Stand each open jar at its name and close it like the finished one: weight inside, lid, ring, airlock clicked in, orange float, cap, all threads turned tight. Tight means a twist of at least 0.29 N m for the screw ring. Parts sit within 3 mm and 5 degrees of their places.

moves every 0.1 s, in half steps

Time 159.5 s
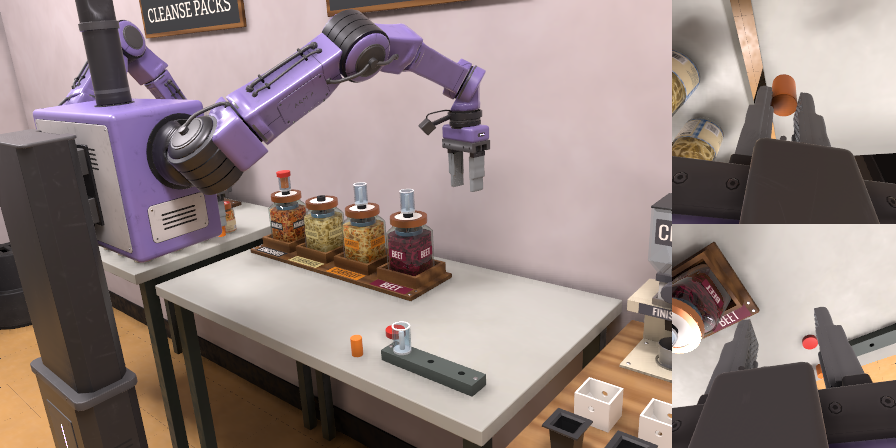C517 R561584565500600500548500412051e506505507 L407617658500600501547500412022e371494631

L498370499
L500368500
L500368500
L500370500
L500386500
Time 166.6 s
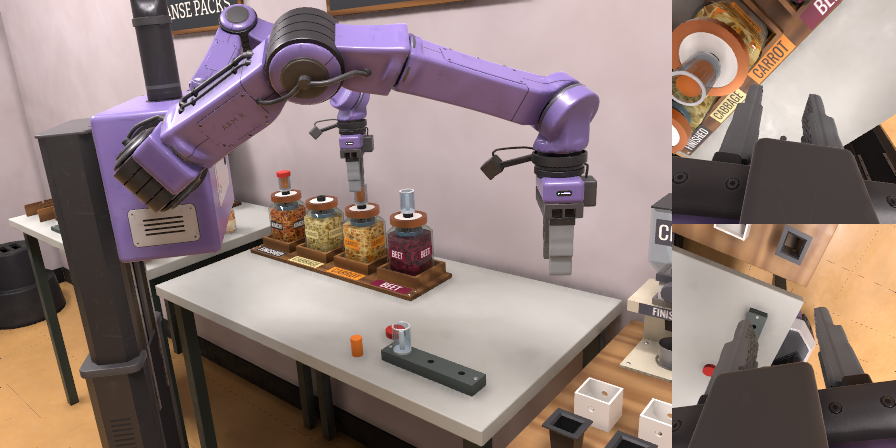C517 R569584452500600500480500402051e489505444 L504589604500600500479500402037e442494643

L500500500500500500507e498590566
L497512475e518564536
L494532437e548522494
L491548401e574488457
L489554385e586476438
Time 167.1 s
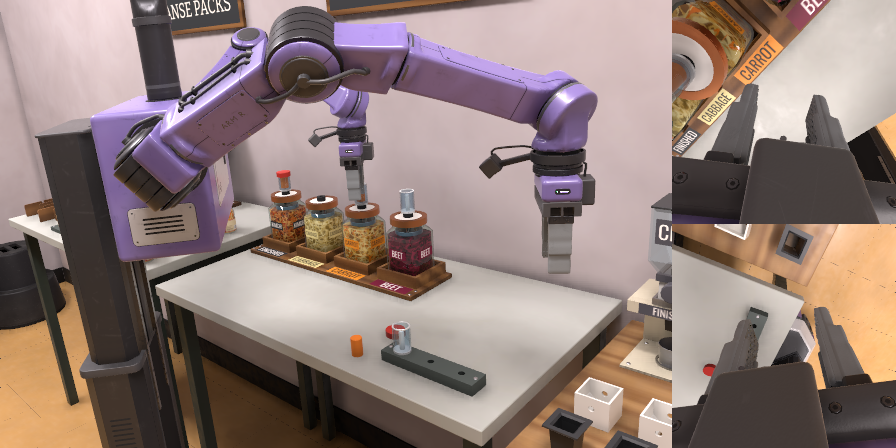C517 R569584453500600500480500402051e489505444 L504594596500600500479500402044e448504648

L489554381500500500500e594480424
L488556382e594486415
L485556384e592494408
L485556384e586502402
L486556382e581510397
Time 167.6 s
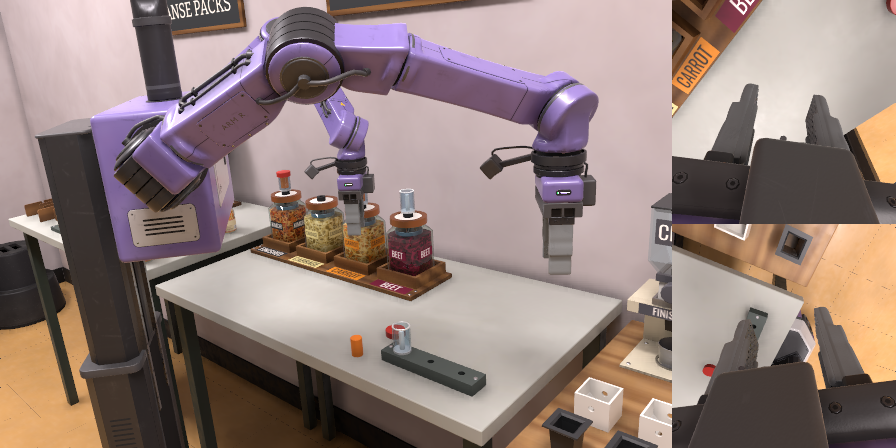C517 R569584452500600500480500402051e489505444 L501606570500600501480501402044e469502629

L488556382e575518392
L488556382e566524389
L487556384e558530386
L487556384e548536384
L488556382e541542385
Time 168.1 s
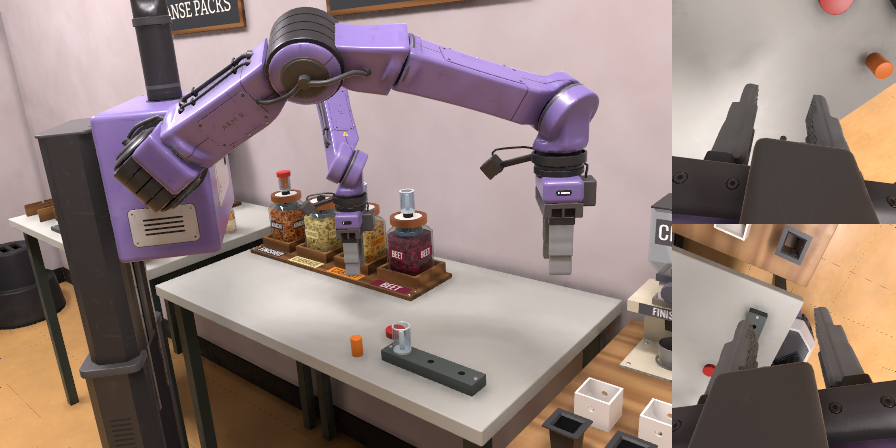C517 R569584452500600500480500402051e489505444 L499618547500600501480501402044e484507604

L488556382e531548387
L488556382e525558393
L487552395e518562410
L489544411e510554424
L493530439e503534447
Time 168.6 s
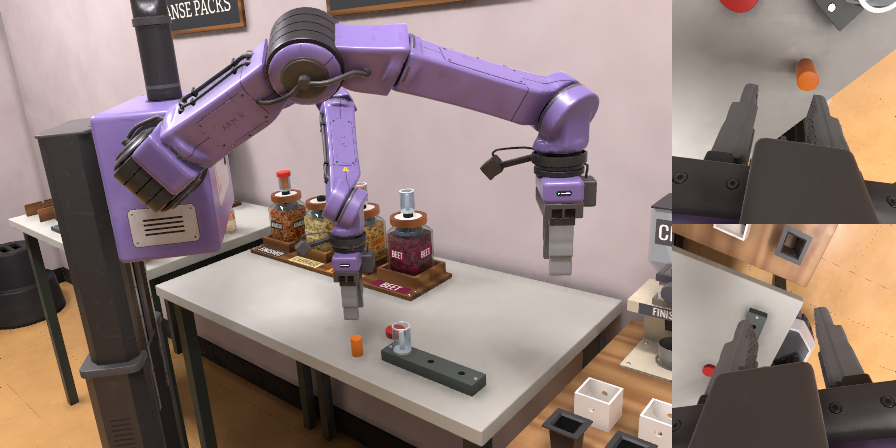C517 R569584452500600500480500402051e489505444 L496631520499600501480500402044e489520582

Le500518470
hold
hold
L500500500
hold
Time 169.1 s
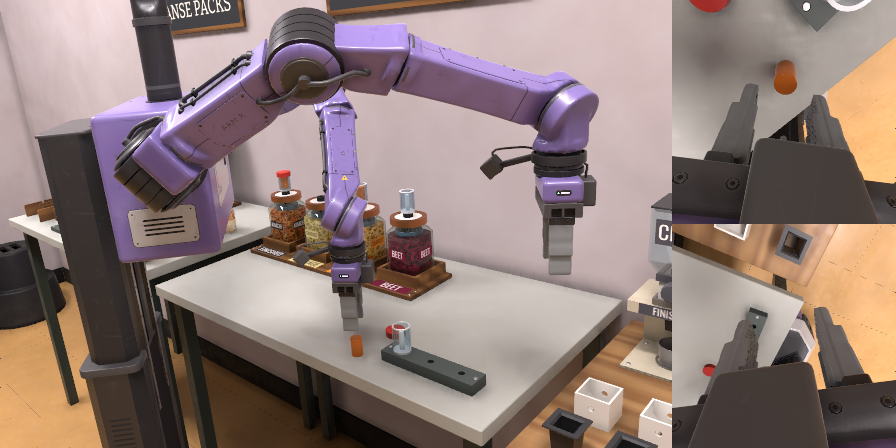C517 R569584452500600500480500402051e489505444 L496632516500600500480500402044e489522578

L500504500
L503520499
L503538499
L503546499
L502542501
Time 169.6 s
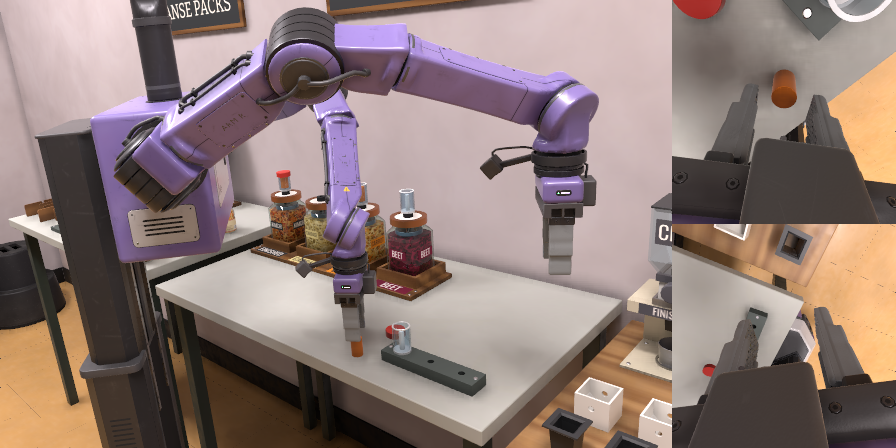C517 R569584452500600500480500402051e489505444 L496639515500600500480500402044e490525576

L500526500
hold
hold
L499500502500500500472
Le502504505
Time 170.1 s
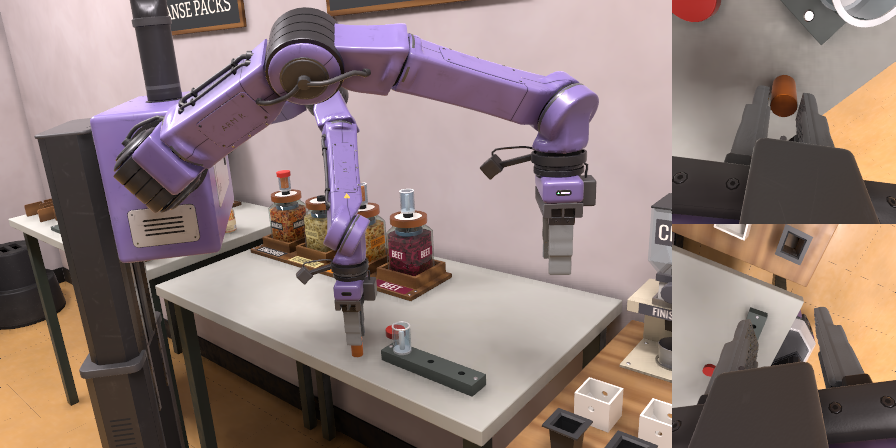C517 R569584452500600500480500402051e489505444 L496641515500600500480500402026e490528575

hold
L500500500
hold
L500500500500500500492
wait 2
L501470503
L506438511
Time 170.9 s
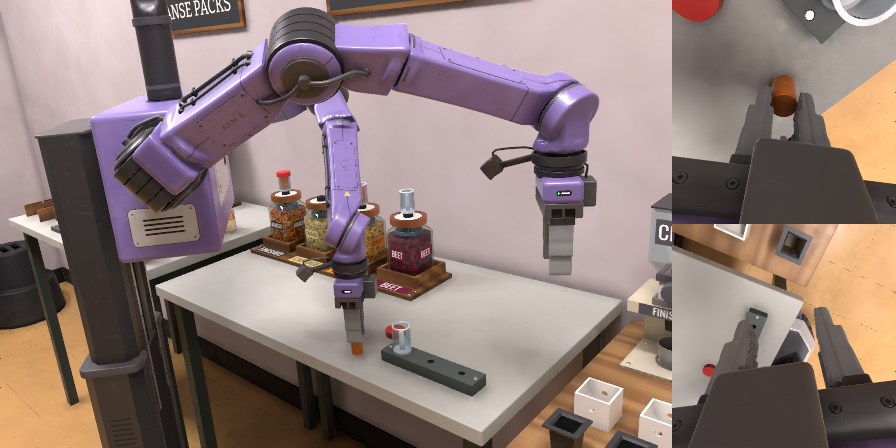C517 R569584452500600500480500402051e489505444 L496638516500600500480500402022e490527576

L515408532e493434553
L524400557e491434579
L532404578e487438599
L539414594e481444605
L544422603e476458609
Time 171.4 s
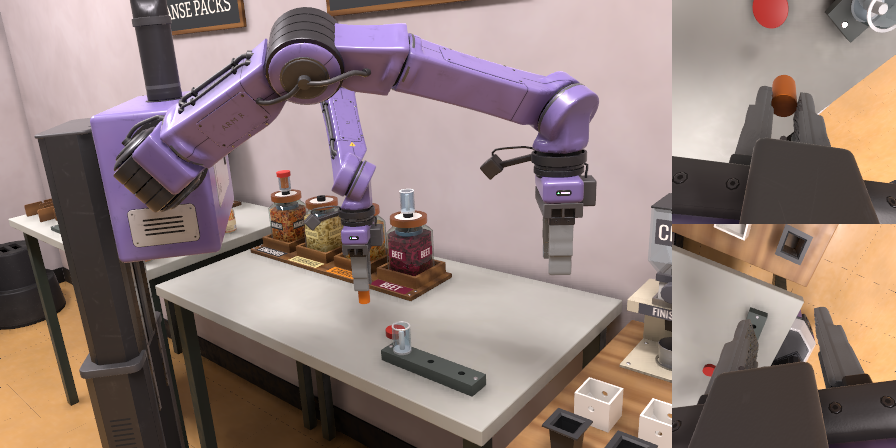C517 R569584452500600500480500402051e489505444 L502619528500600499479500402022e488513593

L545424605
L545426605
L545426605e457472599
L546428608e454480596
L546428608e451486588
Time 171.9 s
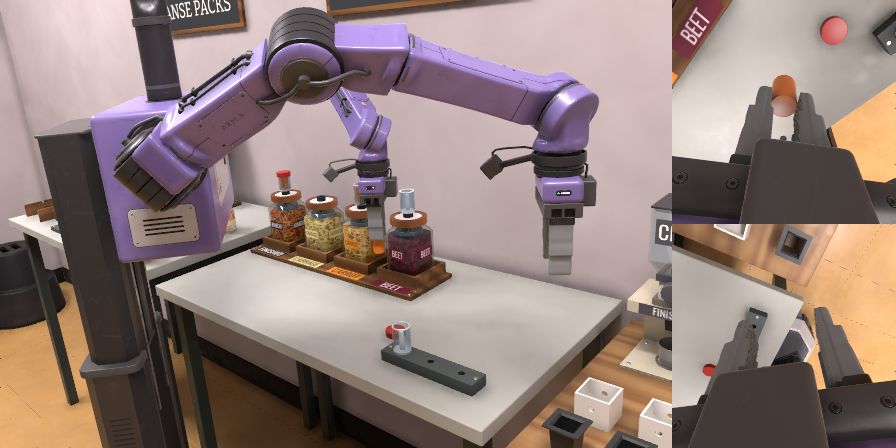C517 R569584452500600500480500402051e489505444 L513601554500600499479499402022e479506617

L546428608e449488581
L545426605e449490572
L547426606e450494564
L547426606e454496554
L546428608e457500547
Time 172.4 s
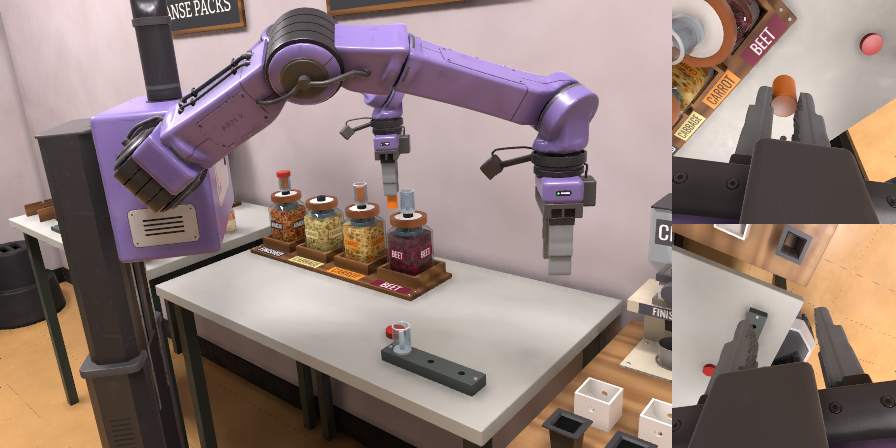C517 R569584452500600500480500402051e489505444 L522586575500600499479499402022e468504633

L546430608e462500540
L545444605e471506533
L542464597
L531502576
L521532550
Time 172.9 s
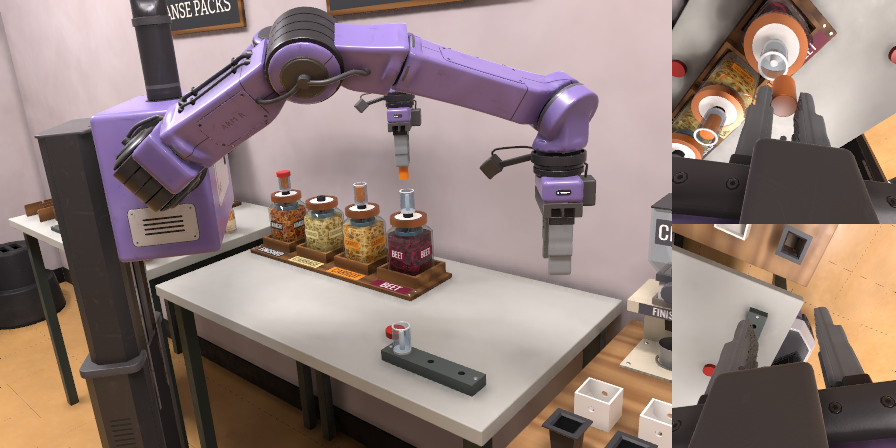C517 R569584452500600500480500402051e489505444 L532576598500600500479500402022e462505640

L510536524
hold
hold
hold
L500500500
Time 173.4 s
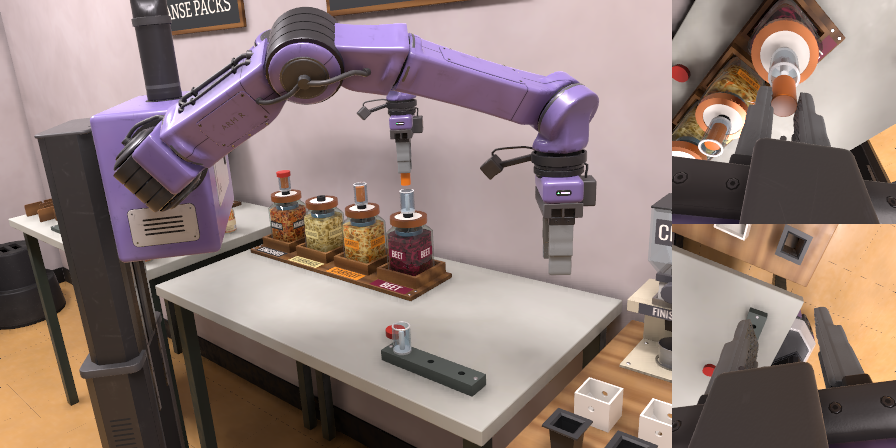C517 R569584452500600500480500402051e489505444 L533580600500600500479500402022e462507641

L500504500
L500524500
L500546500
L500560500e513526505
L500558500500500500512
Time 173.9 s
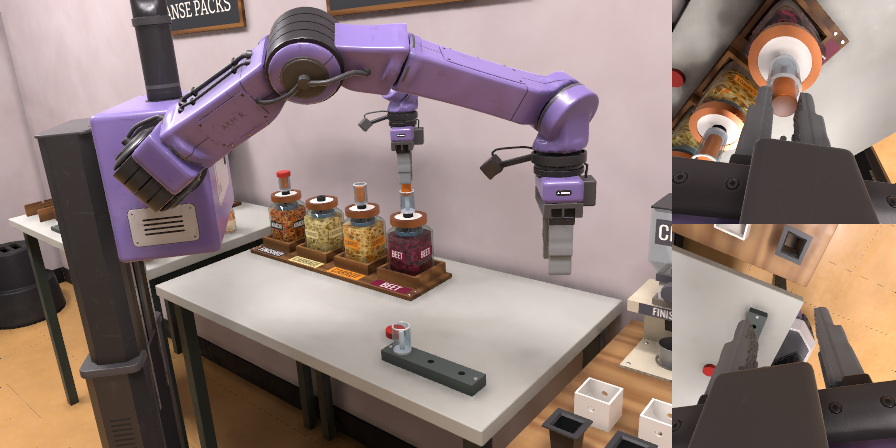C517 R569584452500600500480500402051e489505444 L533588600500600500479500402023e464510641

L500538500
hold
hold
hold
hold
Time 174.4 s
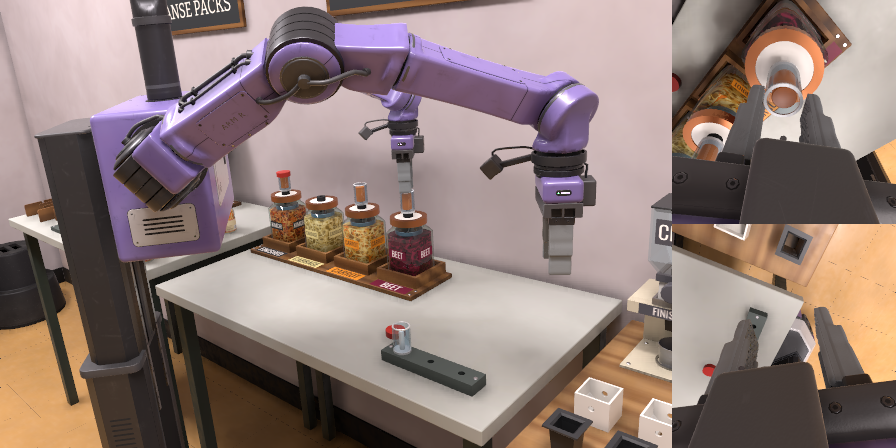C517 R569584452500600500480500402051e489505444 L533591600500600500479500402034e465512641

hold
L500472496500500500503
L496446488500496500500
L490440461501490498500
L483458437500484500500e504470476
L477494410500478500500e520476463
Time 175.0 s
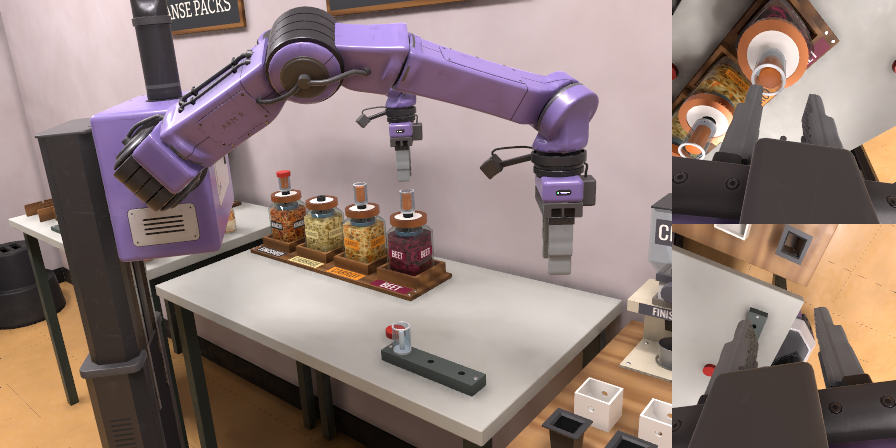C517 R569584452500600500480500402051e489505444 L532583594500600500484500401037e464506639

L474528396500472500525e533484453
L473552392500470500500
L475564394498472499500
L474568396498472499500
L474570396498472499500e548506427
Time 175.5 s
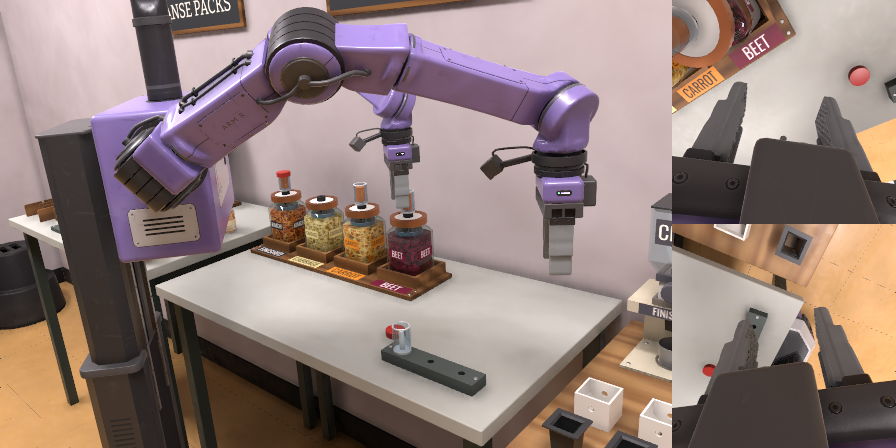C517 R569584452500600500480500402051e489505444 L526593571500600501506501400062e473503626

L472570395498472499500e547512422
L474572396498474499500e547516418
L475574399498474499500e544520410
L475578403498474499500e541526407
L477586408498476499500e538538408
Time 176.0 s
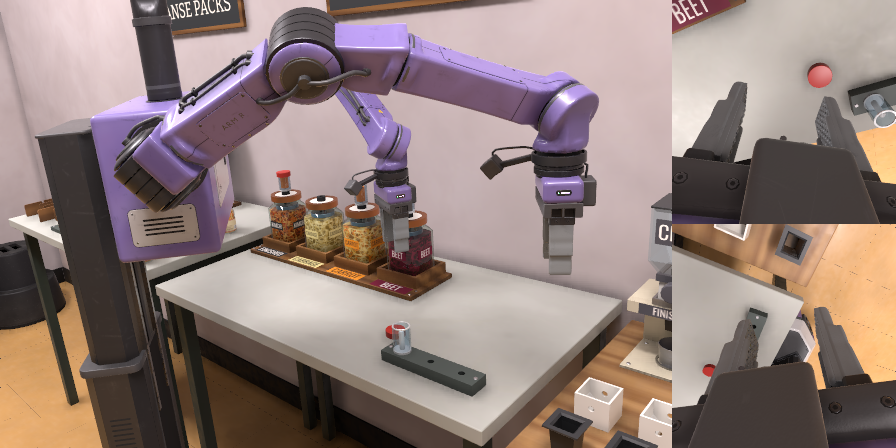C517 R569584452500600500480500402051e489505444 L520609548500600501527501404062e483507606

L481594416498478499500
L483604430498482499500
L486608444498486499500e526566426
L491600464498490499500e520564446
L496584479e515558463
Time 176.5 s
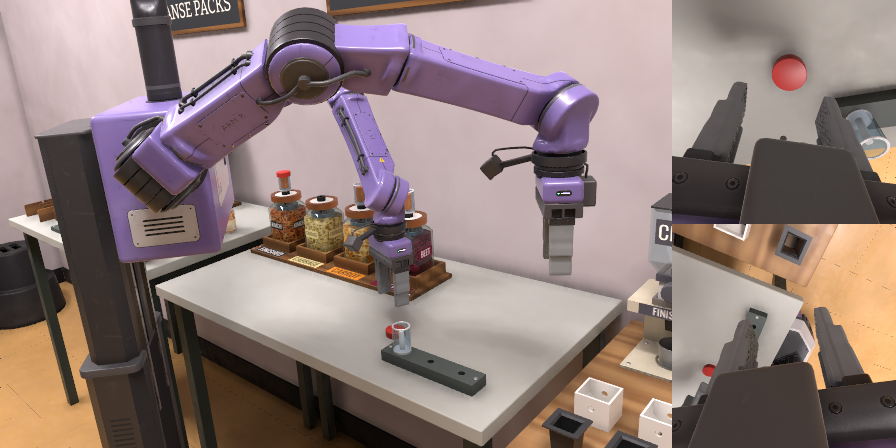C517 R569584452500600500480500402051e489505444 L516632533500600500540500408062e490520588

L499552493e510538482
Le503514493
hold
hold
L500500500
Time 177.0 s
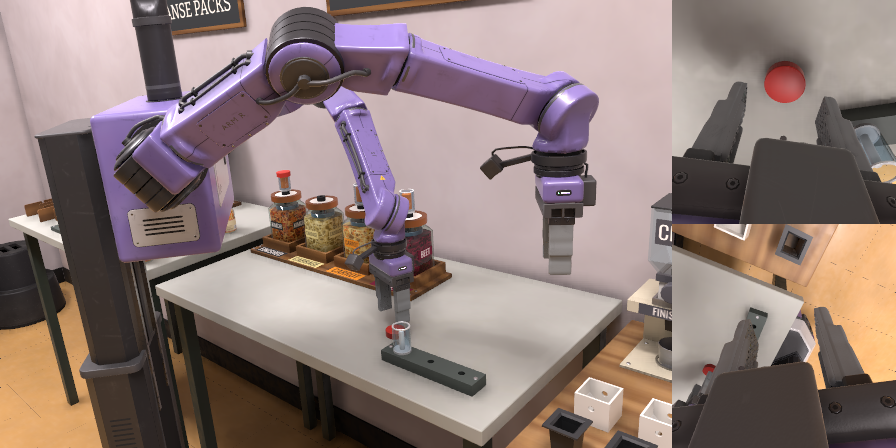C517 R569584452500600500480500402051e489505444 L516638532500600500541500409062e491524585

L502504501
L502522501
L502542501
L501552498
L501550498e505540487
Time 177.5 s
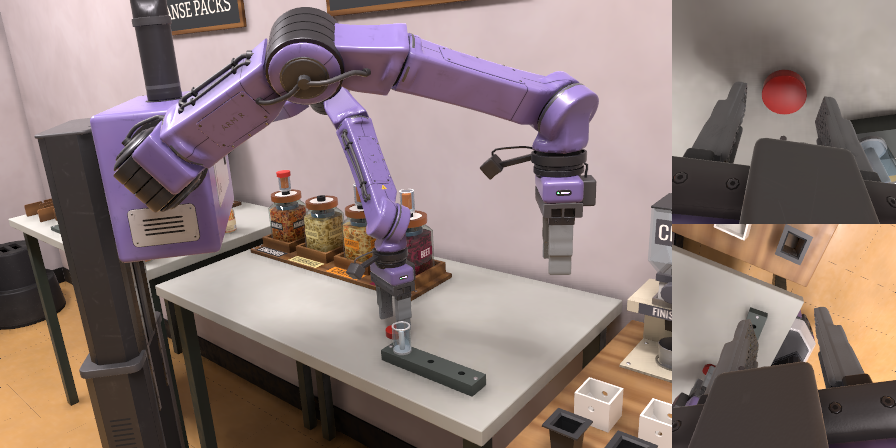C517 R569584452500600500480500402051e489505444 L516644532500600500541500409062e491528584

L500532500e504528495
hold
hold
L500500500500500500472
hold
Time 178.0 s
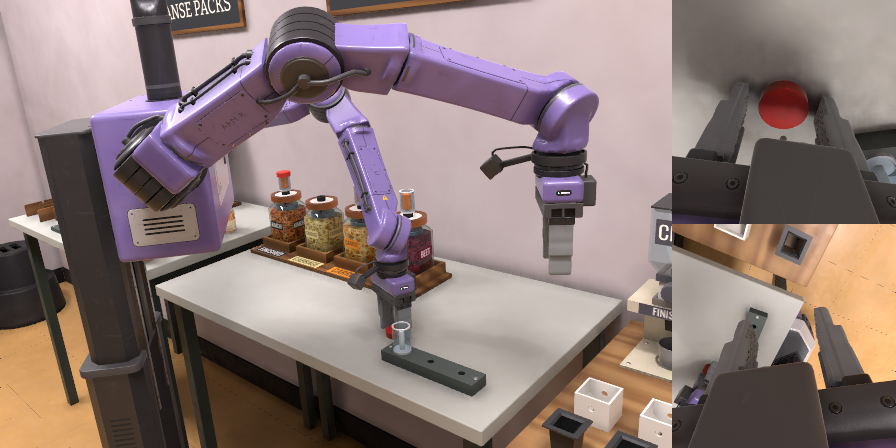C517 R569584452500600500480500402051e489505444 L517648532500600500541500409044e492532583

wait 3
L500500500500500500492
hold
hold
L500470504
L501438509
L507404525e489428543
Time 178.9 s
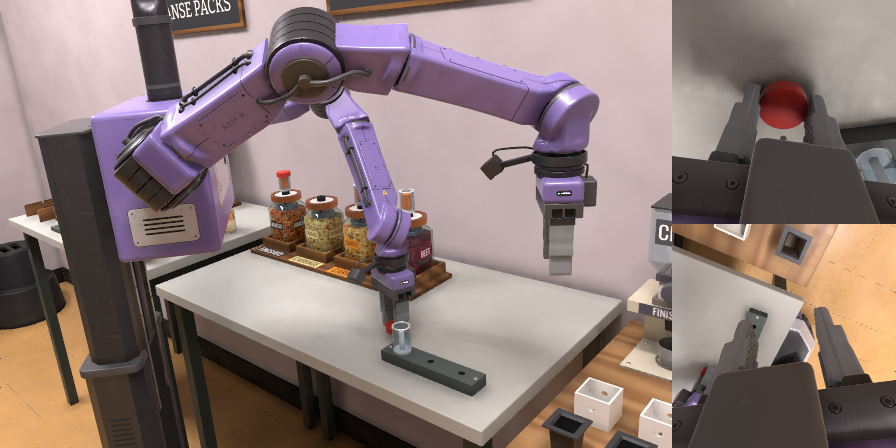C517 R569584452500600500480500402051e489505444 L517644532500600500541500409040e491528584

L508392542e484424560
L514390564e478426580
L517394579502502501500e471430585
L522402589e466440592
L523408596
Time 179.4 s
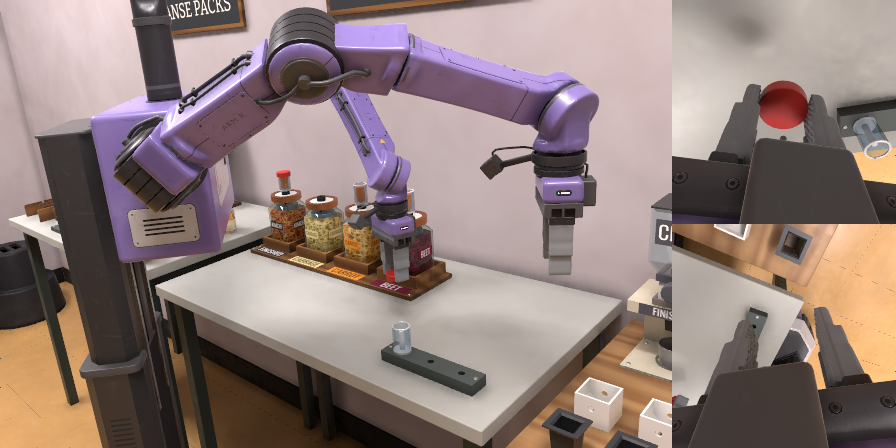C517 R569584452500600500480500402051e489505444 L520620546501600500540499408040e486511601

L524412599501502503500
L523412601
L523412601502504501500e450470585
L523412601
L525412601
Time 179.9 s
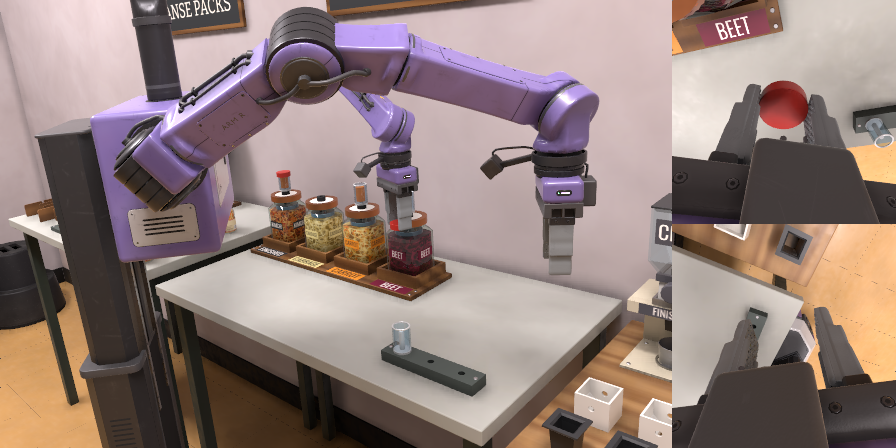C517 R569584452500600500480500402051e489505444 L525600568501600500538500408040e475503621

L525412601499502502500
L525414601e447490560
L525418601502502501500e452496554
L523440601502502501500
L522466593502502501500
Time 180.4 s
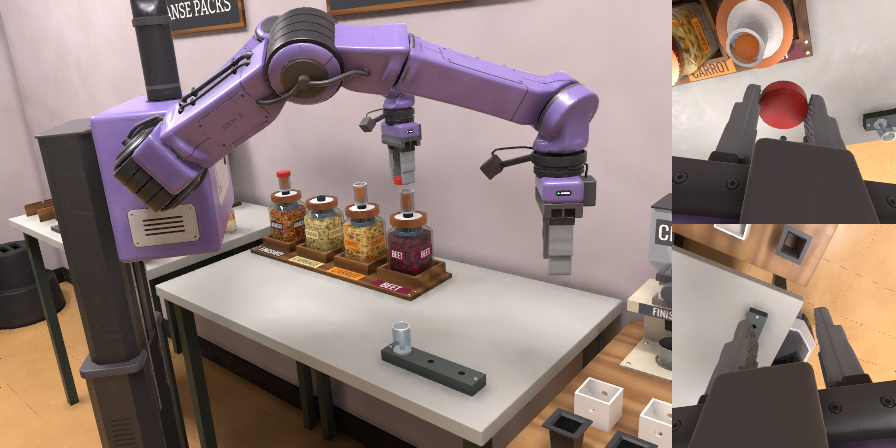C517 R569584452500600500480500402051e489505444 L531582590501600499537499407040e464500634

L517508570
L511538541
L506540518
hold
hold
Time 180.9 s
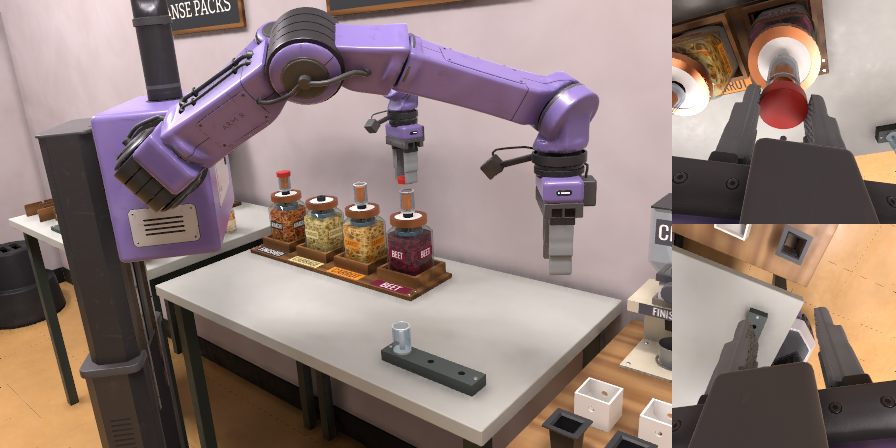C517 R569584452500600500480500402051e489505444 L533586599500600500536500407040e463503637

hold
hold
L499500502
hold
L499500502
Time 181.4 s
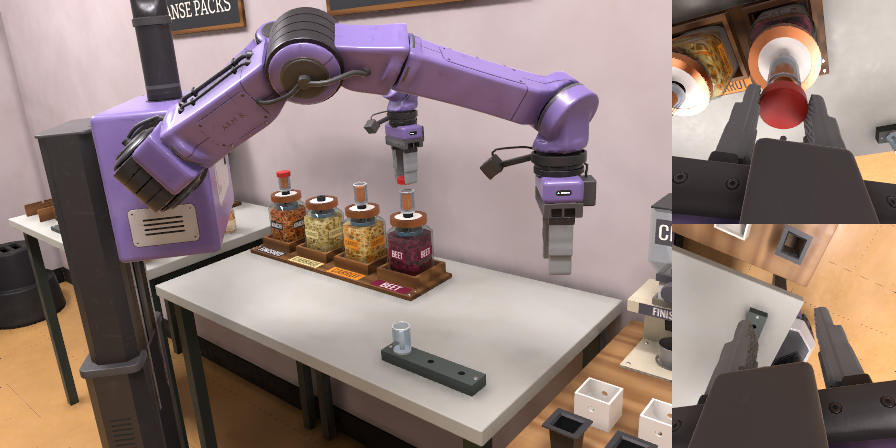C517 R569584452500600500480500402051e489505444 L533586600500600500536500407040e463503637

hold
hold
L500520500e507514505
L502538501
L502546501
L502534501
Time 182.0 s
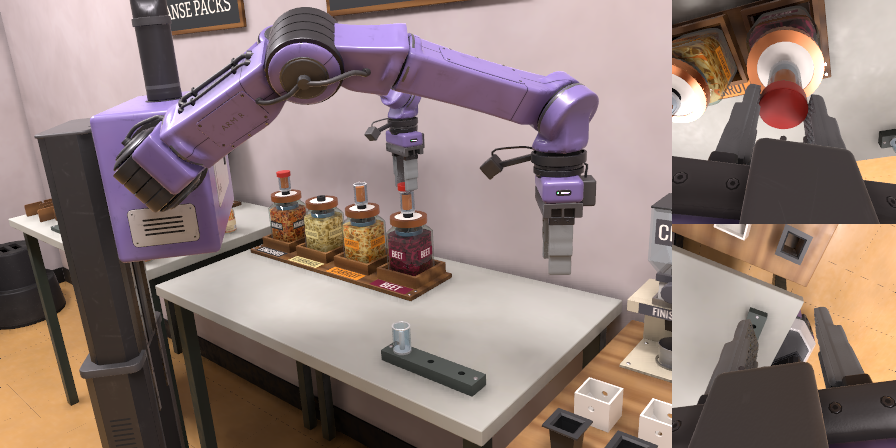C517 R569584452500600500480500402051e489505444 L533590600500600500536500407040e465506638

L498520499
L498508499
hold
hold
hold
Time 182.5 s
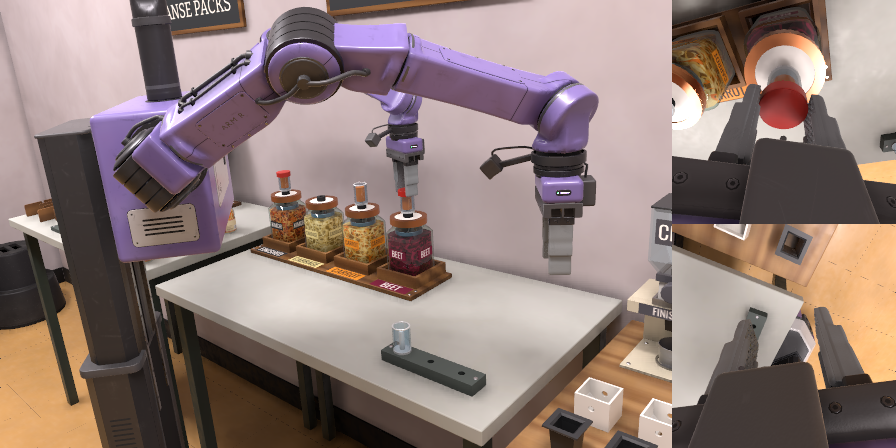C517 R569584452500600500480500402051e489505444 L533594600500600500536500407040e465507637

L500502500500500500515
L500500500
hold
hold
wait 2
L500496500
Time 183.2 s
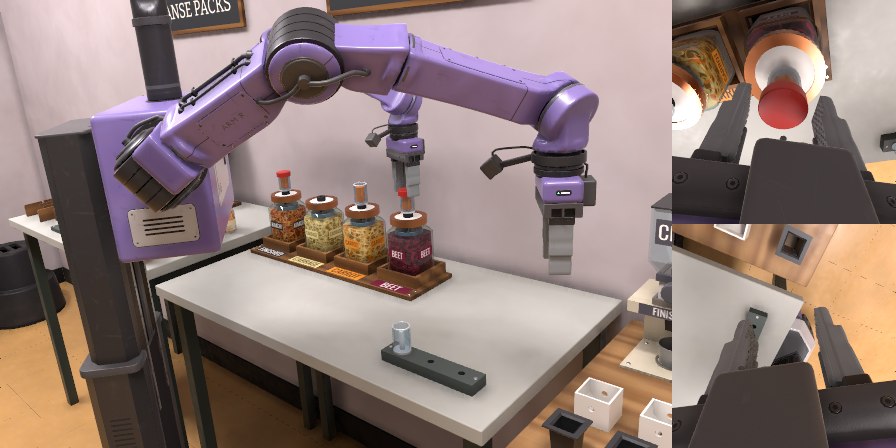C517 R569584452500600500480500402051e489505444 L533594600500600500536500407055e465507637

L500472500
L499448493
L494436472
L489446443e501472477
L486476414e517480464
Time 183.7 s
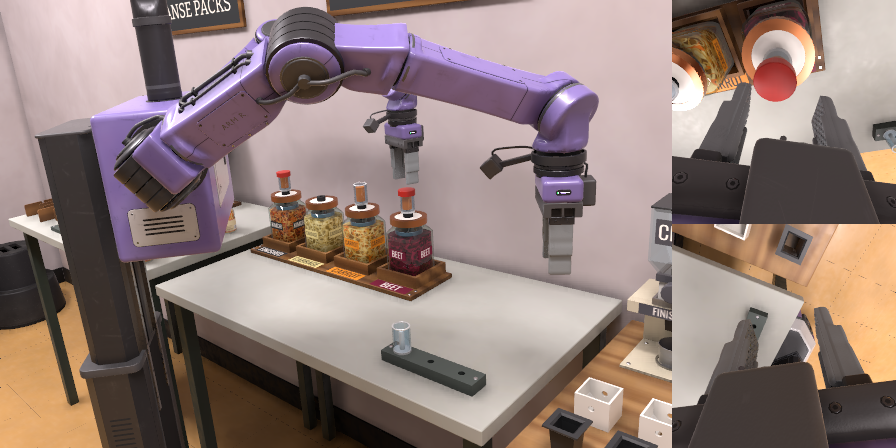C517 R569584452500600500480500402051e489505444 L533585597500600500536500407055e464502635

L483508395e531486452
L481538388e541494443
L481550388e546500437
L479556388e547506433
L479554388e548508427
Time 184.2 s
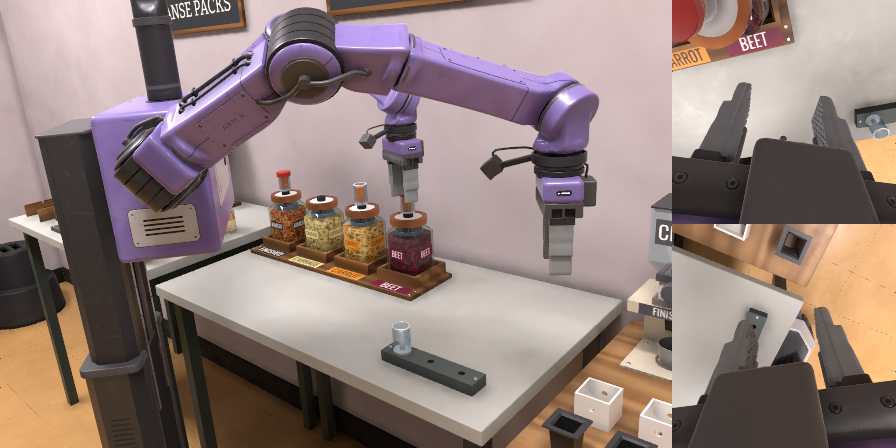C517 R569584452500600500480500402051e489505444 L529591571500600501536501407055e472500623

L479556388e547512424
L481556388e544518419
L481556388e542522415
L481556388e537528411
L479556388e533532410
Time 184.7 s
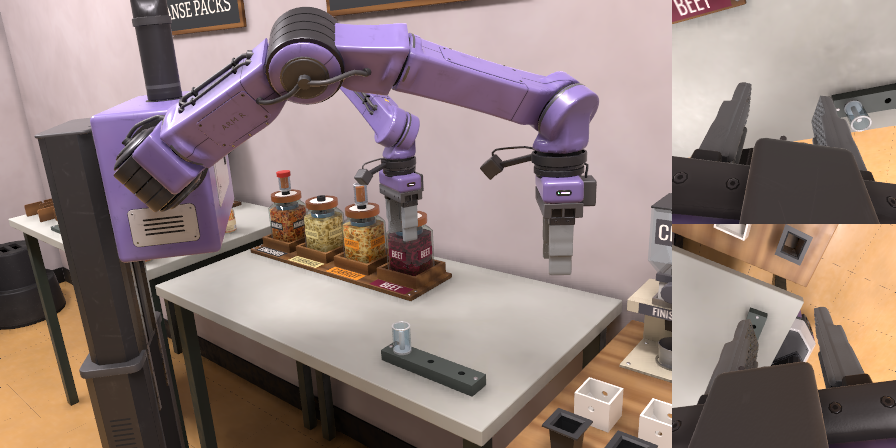C517 R569584452500600500480500402051e489505444 L524603546500600501536501407055e482504604

L479556388e529538408
L482554386
L482554386
L481556388
L482554391e507556410
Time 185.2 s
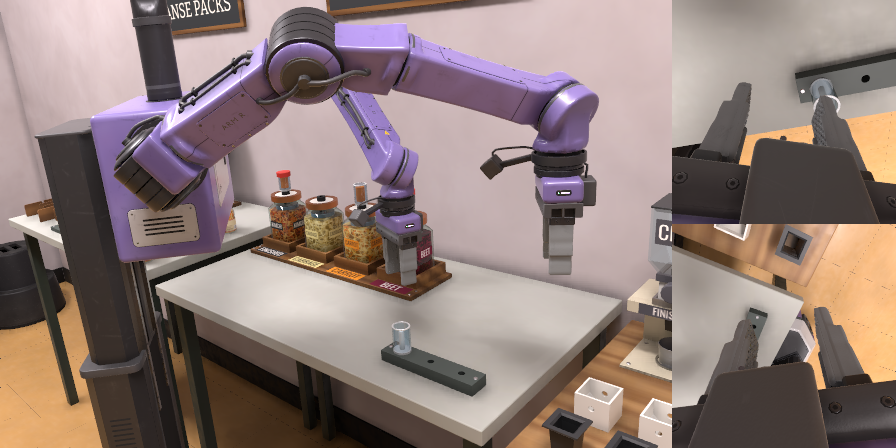C517 R569584452500600500480500402051e489505444 L520616521500600501536501407055e487513582

L485548405e505560424
L488538424e506560448
L493522454e504540476
hold
hold
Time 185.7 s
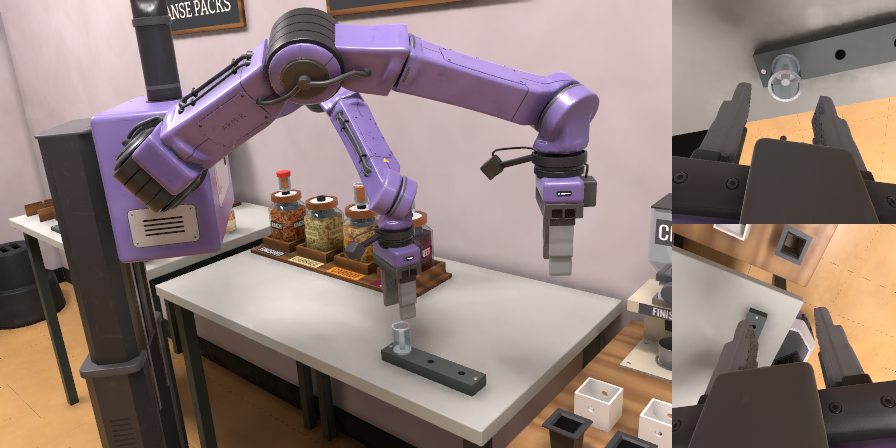C517 R569584452500600500480500402051e489505444 L517623506500600500536500407055e488524571

hold
hold
hold
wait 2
L501500498
hold
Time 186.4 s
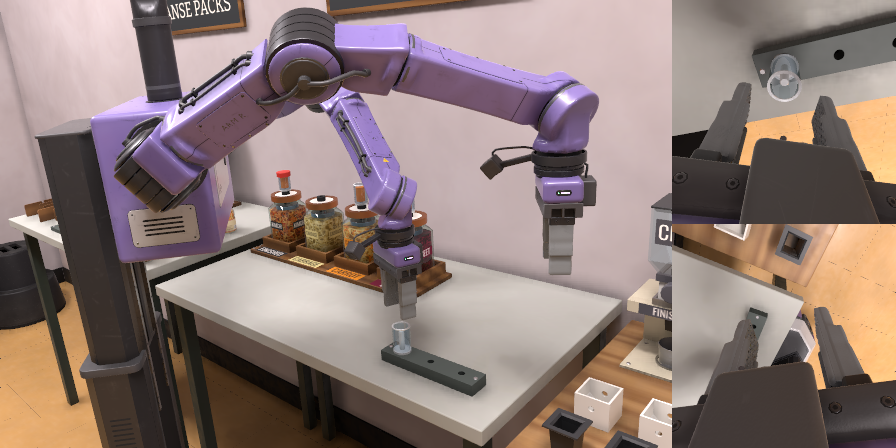C517 R569584452500600500480500402051e489505444 L517623506500600500536500407055e488524571

hold
hold
L500520500e506522500
L499540502e511542505
L499562502e511556500
L501570503e508560497
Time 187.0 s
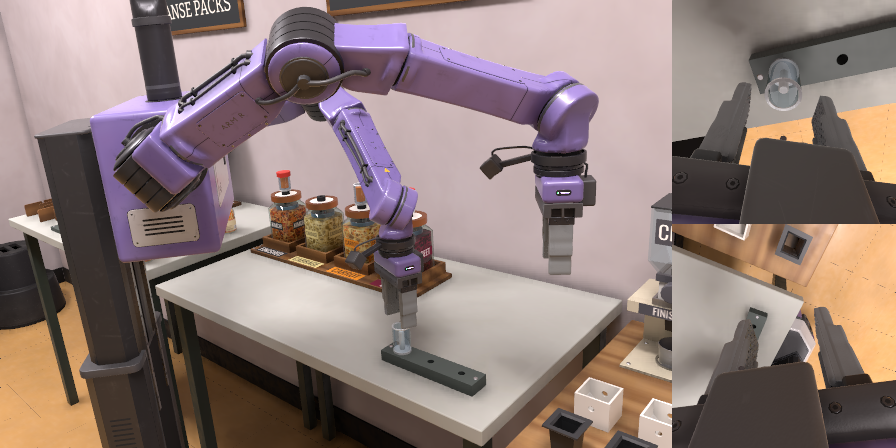C517 R569584452500600500480500402051e489505444 L517629506500600500536500407055e489530571

L500566500e505560498
L500552500e503548497
L500530500e502528501
hold
hold
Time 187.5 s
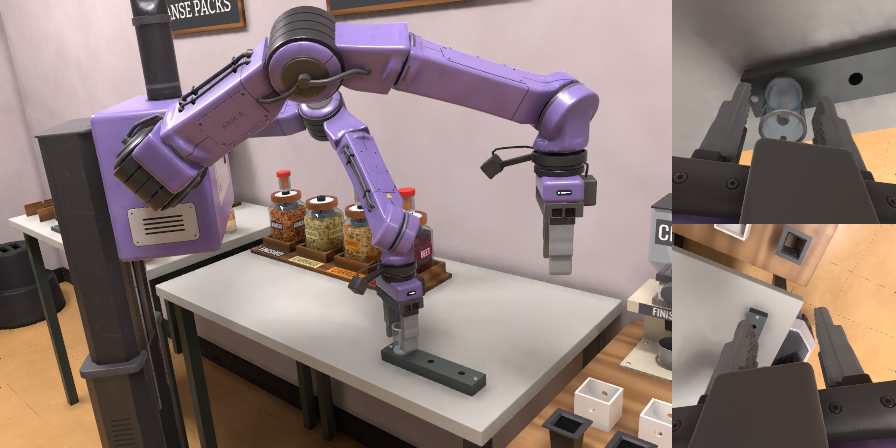C517 R569584452500600500480500402051e489505444 L517639506500600500536500407055e490539571

L500500500500500500466
hold
hold
hold
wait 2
L500474500
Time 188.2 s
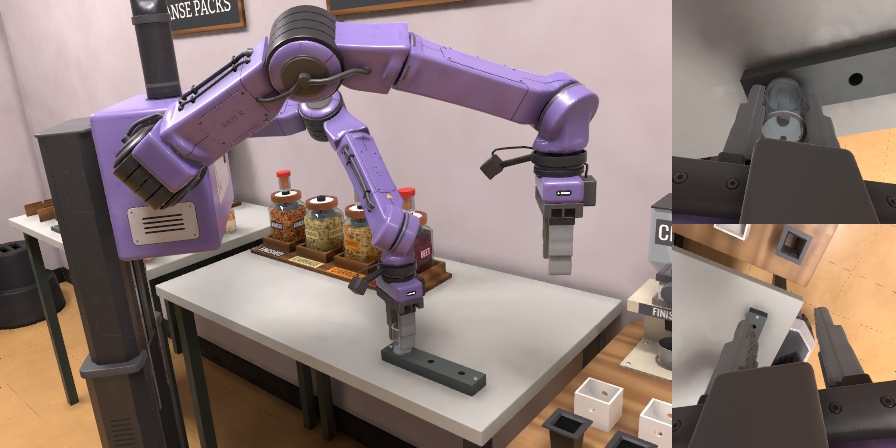C517 R569584452500600500480500402051e489505444 L517639506500600500536500407033e490539571

L498446504
L496416516e504440532
L489406537
L483412567
L477426592
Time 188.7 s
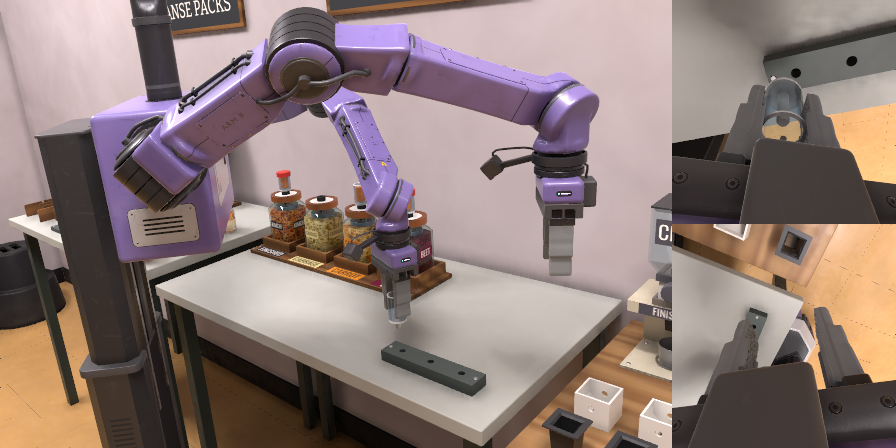C517 R569584452500600500480500402051e489505444 L516623511501600500536499407033e490526579

L471446611e489430604
L470458620e483442610
L468464623e475452613
L468466623e467456612
L468466625e458460612
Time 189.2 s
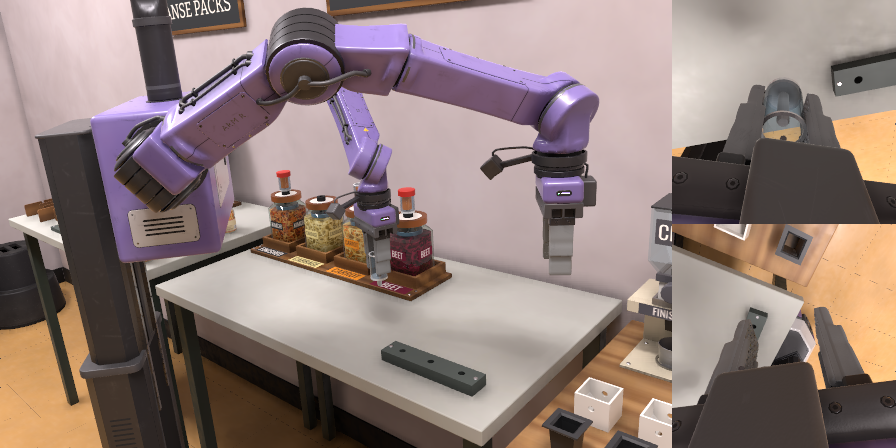C517 R569584452500600500480500402051e489505444 L510613537501600499536499407033e486512604

L468466625e450464611
L468466625e441472612
L468466623e430478612
L468468623e420486610
L468468623e410494608
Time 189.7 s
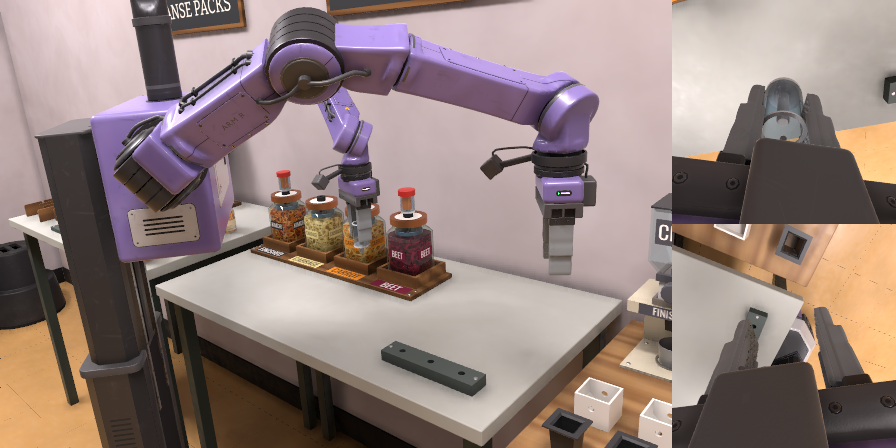C517 R569584452500600500480500402051e489505444 L503605565501600499536499407033e472506629

L468466625e400504606
L468466625e390516604
L468466625e381532598
L467468623e374548589
L467468623e369568580
